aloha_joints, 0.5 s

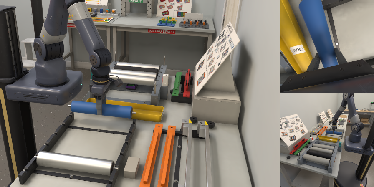R joints 31 35 109 0 37 -31, 367 -188 81, 0 0 -100, 0 -100 0, 49. Torso joints 570. Base. Camera 704 -1260 666, -15 90 -42, 98 17 3
[0.547, 0.603, 1.897, -0.007, 0.642, -0.542, 0.45, 0.570, 0.000, 0.000, 0.000]

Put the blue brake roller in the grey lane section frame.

[0.292, 0.352, 1.919, -0.002, 0.873, -0.291, 0.36, 0.570, 0.000, 0.000, 0.000]
